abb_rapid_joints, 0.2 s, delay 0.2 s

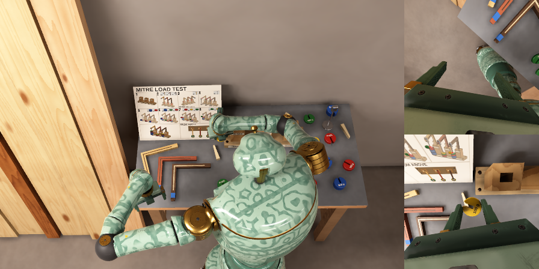R joints 54 20 -66 97 86 -129 -53, 463 -97 150, 20 -13 -97, -32 -95 6, 43. L joints 97 80 -109 131 113 -97 -104, 306 340 224, -8 0 -100, -9 -100 0, 110. Torso joints 419. Base. Camera -398 402 1961, 44 -21 -87, -50 -87 -5
T_ROB_R: MoveAbsJ [53.8,19.6,-66.0,97.3,85.8,-128.9,-52.6], vmax, fine, tool0;
T_ROB_R: g_MoveTo 42.8;
T_ROB_L: MoveAbsJ [97.2,79.7,-108.6,131.1,113.2,-97.2,-103.6], vmax, fine, tool0;
T_ROB_L: g_MoveTo 110.0;
Set_torso [418.9];
Set_base [0.0,0.0,0.0];

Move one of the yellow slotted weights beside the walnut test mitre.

T_ROB_R: MoveAbsJ [48.5,5.9,-74.8,91.5,79.4,-134.0,-18.1], vmax, fine, tool0;
T_ROB_R: g_MoveTo 32.8;
T_ROB_L: MoveAbsJ [97.2,79.7,-108.6,131.1,113.2,-97.2,-103.7], vmax, fine, tool0;
Set_base [0.1,0.0,0.0];
